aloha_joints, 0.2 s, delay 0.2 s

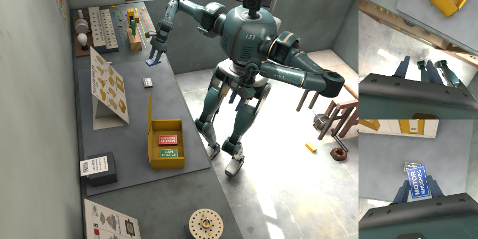R joints 107 108 -109 141 65 -76 52, 323 -403 146, 42 -11 -90, -28 -96 -1, 46. L joints 111 58 -100 133 92 -79 53, 373 179 211, 23 -10 -97, -37 -93 1, 44. Torso joints 428. Base. Camera 1259 598 1148, -51 -43 -74, -66 75 2
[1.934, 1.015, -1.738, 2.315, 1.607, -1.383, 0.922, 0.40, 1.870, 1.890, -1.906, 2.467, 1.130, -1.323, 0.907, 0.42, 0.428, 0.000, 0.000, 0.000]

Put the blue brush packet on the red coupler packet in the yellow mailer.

[1.934, 1.015, -1.738, 2.315, 1.607, -1.383, 0.922, 0.40, 1.870, 1.890, -1.906, 2.466, 1.131, -1.323, 0.906, 0.33, 0.428, 0.018, 0.056, -0.093]
